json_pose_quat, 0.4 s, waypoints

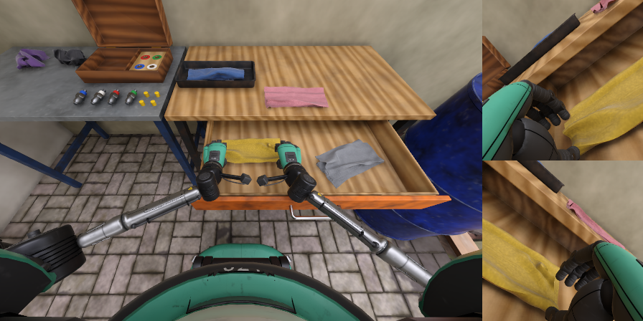R 493 -146 731, 47 0 -88, 88 1 47, 36, tips 15 21 124, 21 72 126, 4 72 125, -12 73 122, -28 74 109. L 495 71 733, 46 -1 -89, -89 0 -46, 36, tips 15 -21 125, 21 -72 125, 4 -72 125, -12 -73 122, -27 -74 109. Base. Head 0 49. Camera 141 0 1256, 54 0 -84, 0 -100 0
{"right": {"position": [0.493, -0.146, 0.731], "rotation": [0.172, 0.684, 0.688, 0.169], "gripper": 0.036, "thumb": [0.015, 0.021, 0.124], "index": [0.021, 0.072, 0.126], "middle": [0.004, 0.072, 0.125], "ring": [-0.012, 0.073, 0.122], "little": [-0.028, 0.074, 0.109]}, "left": {"position": [0.495, 0.071, 0.733], "rotation": [0.165, -0.686, 0.688, -0.171], "gripper": 0.036, "thumb": [0.015, -0.021, 0.125], "index": [0.021, -0.072, 0.125], "middle": [0.004, -0.072, 0.125], "ring": [-0.012, -0.073, 0.122], "little": [-0.027, -0.074, 0.109]}, "base": [0.000, 0.000, 0.000], "head": [0.001, 0.852]}

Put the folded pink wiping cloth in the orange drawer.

{"right": {"position": [0.510, -0.146, 0.763], "rotation": [0.167, 0.685, 0.689, 0.164], "gripper": 0.060, "thumb": [0.015, 0.009, 0.124], "index": [0.021, 0.085, 0.126], "middle": [0.004, 0.085, 0.126], "ring": [-0.012, 0.085, 0.122], "little": [-0.027, 0.087, 0.110]}, "left": {"position": [0.511, 0.072, 0.766], "rotation": [0.162, -0.687, 0.689, -0.167], "gripper": 0.060, "thumb": [0.015, -0.009, 0.125], "index": [0.021, -0.084, 0.125], "middle": [0.004, -0.085, 0.125], "ring": [-0.012, -0.085, 0.122], "little": [-0.027, -0.085, 0.109]}}
